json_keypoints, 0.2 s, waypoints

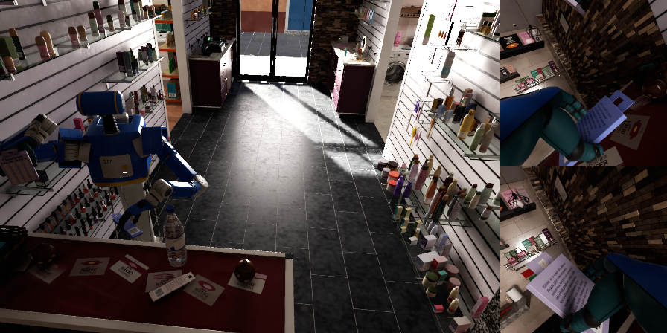R 638 -190 1509, 87 31 -38, 34 -94 0, 79, tips 15 1 125, 21 94 126, 4 95 125. L 557 88 1118, 14 -51 -85, -69 56 -46, 55, tips 16 -10 124, 21 -80 125, 4 -80 125. Base. Camera 1722 386 2113, -83 18 -53, 21 98 1
{"right": {"points": [533.7, -227.1, 1554.8, 621.4, -143.3, 1508.9, 654.6, -236.2, 1508.9], "thumb": [15.3, 0.6, 124.8], "index": [20.9, 93.8, 125.7], "middle": [4.1, 94.6, 125.2]}, "left": {"points": [540.0, 150.0, 1219.5, 531.5, 109.0, 1101.1, 583.3, 67.5, 1135.2], "thumb": [15.5, -10.5, 124.2], "index": [21.3, -79.7, 125.1], "middle": [4.3, -80.4, 125.2]}, "base": [0.0, 0.0, 0.000]}

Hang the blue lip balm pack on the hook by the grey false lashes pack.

{"right": {"points": [533.5, -227.3, 1554.9, 623.7, -150.5, 1508.9, 652.0, -229.5, 1509.0], "thumb": [15.7, 17.5, 125.2], "index": [21.1, 81.1, 126.5], "middle": [4.2, 89.0, 125.1]}, "left": {"points": [528.8, 166.8, 1220.7, 535.4, 103.0, 1114.9, 584.4, 85.8, 1145.5], "thumb": [16.3, -27.0, 122.3], "index": [21.0, -68.6, 123.9], "middle": [4.3, -74.3, 124.2]}}
